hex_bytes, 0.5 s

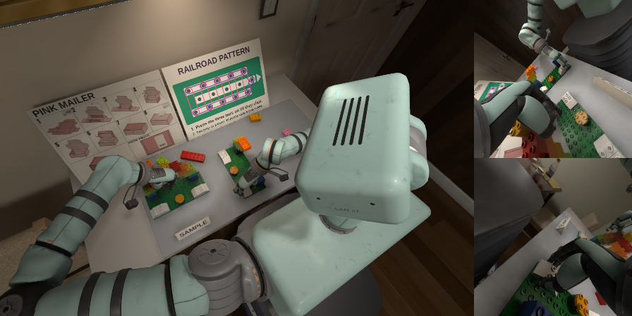R 59 760 311, 1 100 1, -86 1 -50, 26, tips 13 17 104, 18 56 105, 4 56 106. L -186 665 281, 2 100 -1, -87 1 -49, 0, tips 18 -36 68, 15 -37 103, 5 -37 63. Base. Camera 798, 3 86 51, 100 -4 0

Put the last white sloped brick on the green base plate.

80A8078A4800800800DBE8008008008008008008008008008047FF7FE800800800FFF800800800800800800800800800800800800
